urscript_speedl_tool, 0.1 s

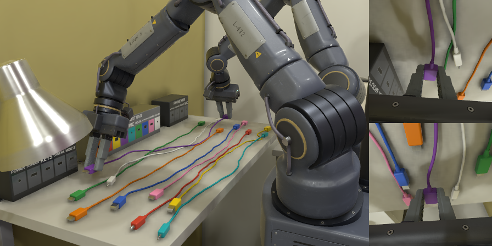R 149 301 1301, 20 91 37, -88 0 48, 20. L -210 306 807, -21 91 -37, 86 -1 -50, 20. Base. Camera 345, 0 25 97, 100 0 0

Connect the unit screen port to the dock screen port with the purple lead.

speedl(in_tool([0.110, 0.034, -0.157, -0.30, 0.00, -0.64]), a=5) # right
rq_move(255) # right
speedl(in_tool([-0.059, 0.009, -0.020, 0.29, -0.02, 0.62]), a=5) # left
rq_move(255) # left
set_base([0.000, 0.000, 0.00])
